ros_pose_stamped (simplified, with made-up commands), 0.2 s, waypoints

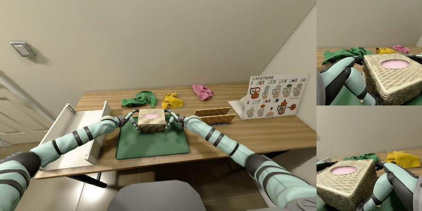R 505 -68 887, 1 85 -53, 100 -2 -2, 81, tips 11 -30 90, 17 111 89, 3 109 92. L 510 77 890, -3 -79 -62, -100 3 1, 81, tips 11 31 89, 17 -110 90, 3 -108 94. Base. Head -4 43. Camera 106 -6 1444, 69 -5 -73, -7 -100 0
right_pose: {position: {x: 0.5046, y: -0.0680, z: 0.8866}, orientation: {x: -0.627, y: -0.608, z: -0.342, w: 0.347}}
right_gripper: {position: 0.0806}
right_thumb: {thumb_x: 0.0109, thumb_y: -0.0301, thumb_z: 0.0897}
right_index: {index_x: 0.0169, index_y: 0.1113, index_z: 0.0893}
right_middle: {middle_x: 0.0028, middle_y: 0.1088, middle_z: 0.0924}
left_pose: {position: {x: 0.5103, y: 0.0769, z: 0.8899}, orientation: {x: 0.626, y: -0.645, z: 0.301, w: 0.318}}
left_gripper: {position: 0.0806}
left_thumb: {thumb_x: 0.0107, thumb_y: 0.0309, thumb_z: 0.0892}
left_index: {index_x: 0.0167, index_y: -0.1100, index_z: 0.0898}
left_middle: {middle_x: 0.0030, middle_y: -0.1083, middle_z: 0.0937}
base: {forward: 0.0000, left: 0.0000, turn_left: 0.000}
head: {pan: -0.071, tilt: 0.752}

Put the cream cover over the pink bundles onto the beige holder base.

right_pose: {position: {x: 0.5050, y: -0.0793, z: 0.9086}, orientation: {x: -0.621, y: -0.624, z: -0.340, w: 0.331}}
right_thumb: {thumb_x: 0.0119, thumb_y: -0.0311, thumb_z: 0.0887}
right_index: {index_x: 0.0170, index_y: 0.1101, index_z: 0.0895}
right_middle: {middle_x: 0.0028, middle_y: 0.1108, middle_z: 0.0904}
left_pose: {position: {x: 0.5114, y: 0.0870, z: 0.9124}, orientation: {x: 0.615, y: -0.653, z: 0.310, w: 0.316}}
left_thumb: {thumb_x: 0.0110, thumb_y: 0.0316, thumb_z: 0.0885}
left_index: {index_x: 0.0167, index_y: -0.1091, index_z: 0.0897}
left_middle: {middle_x: 0.0030, middle_y: -0.1103, middle_z: 0.0907}
base: {forward: 0.0000, left: -0.0001, turn_left: 0.000}
